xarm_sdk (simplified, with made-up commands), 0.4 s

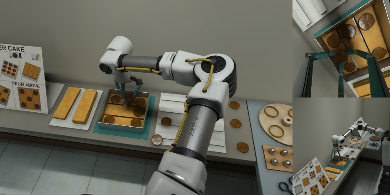R 637 -41 837, 6 -1 -100, -46 89 -4, 42, tips 0 -27 198, 24 13 199, -25 13 199. Base. Camera 8 -210 1610, 64 9 -77, 11 -99 -2
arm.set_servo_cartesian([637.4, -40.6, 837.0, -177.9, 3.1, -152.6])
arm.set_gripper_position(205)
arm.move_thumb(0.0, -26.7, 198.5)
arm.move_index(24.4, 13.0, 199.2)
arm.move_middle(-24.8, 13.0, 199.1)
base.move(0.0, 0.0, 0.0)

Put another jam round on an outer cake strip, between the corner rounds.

arm.set_servo_cartesian([637.9, -41.0, 833.7, -178.0, 3.2, -152.5])
arm.set_gripper_position(229)
arm.move_thumb(0.0, -29.7, 198.5)
arm.move_index(26.8, 14.6, 199.2)
arm.move_middle(-26.9, 14.6, 199.2)
